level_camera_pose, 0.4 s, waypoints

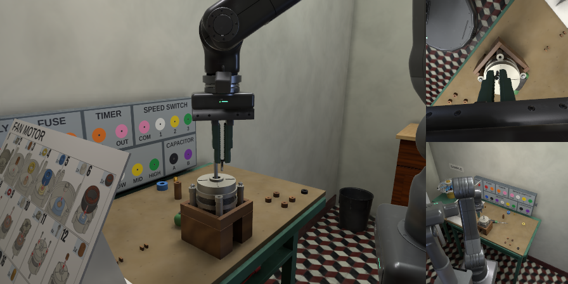R 17 163 546, 0 100 1, -100 0 -8, 8. Base. Camera 381, 0 24 97, 100 1 0
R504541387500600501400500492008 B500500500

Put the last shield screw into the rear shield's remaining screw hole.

R502550384500600500400500492000
